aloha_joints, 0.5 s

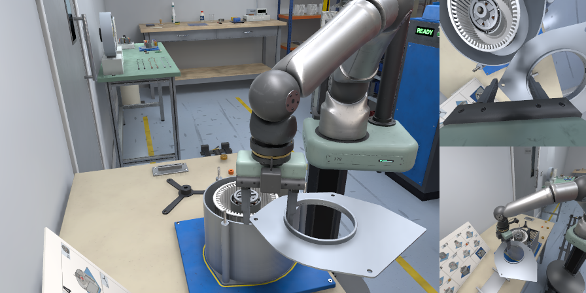R joints -2 47 -41 77 31 67 -43, 610 -231 204, 0 -1 -100, -2 100 -1, 64. Torso joints 568. Base. Camera 1137 -239 586, -90 -13 -42, -13 99 -2
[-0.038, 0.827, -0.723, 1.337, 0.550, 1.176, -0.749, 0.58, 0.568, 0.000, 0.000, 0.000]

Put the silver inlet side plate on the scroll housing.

[0.193, 0.722, -0.505, 1.365, 0.367, 1.144, -1.699, 0.49, 0.568, 0.000, 0.000, 0.000]
